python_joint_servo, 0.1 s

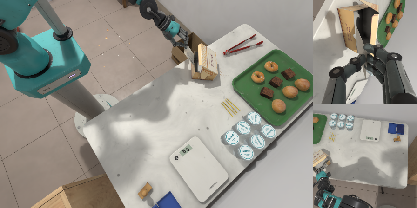R joints -77 55 92 31 -10 22, 325 612 902, 63 47 -62, 37 52 77, 0, tips 0 -4 120, 19 6 122, 0 5 122, -19 4 123. Camera 653 186 1439, -28 23 -93, 59 80 2
arm.servo_j([-1.336, 0.965, 1.603, 0.540, -0.173, 0.385])
arm.gripper.move(0.000)
arm.move_thumb(0.000, -0.004, 0.120)
arm.move_index(0.019, 0.006, 0.122)
arm.move_middle(0.000, 0.005, 0.122)
arm.move_ring(-0.019, 0.004, 0.123)

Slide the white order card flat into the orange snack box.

arm.servo_j([-1.315, 1.023, 1.532, 0.534, -0.187, 0.351])
arm.move_thumb(0.000, 0.018, 0.105)
arm.move_index(0.019, -0.010, 0.114)
arm.move_middle(0.000, -0.009, 0.115)
arm.move_ring(-0.019, -0.014, 0.113)
